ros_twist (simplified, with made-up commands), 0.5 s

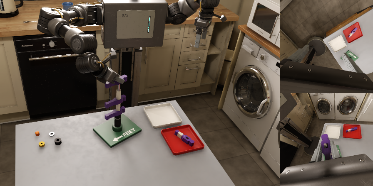R 550 -158 323, -36 68 -64, 89 47 0, 26. L 402 278 428, 0 0 -100, 78 -63 0, 110. Camera 1638 -355 1050, -78 22 -58, 22 97 7

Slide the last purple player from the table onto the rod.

right_twist: {linear: {x: 0.000, y: -0.001, z: -0.088}, angular: {x: 0.00, y: 0.00, z: 0.00}}
right_gripper: {position: 0.000}
left_twist: {linear: {x: 0.000, y: 0.000, z: 0.000}, angular: {x: 0.00, y: 0.00, z: 0.00}}
left_gripper: {position: 0.110}
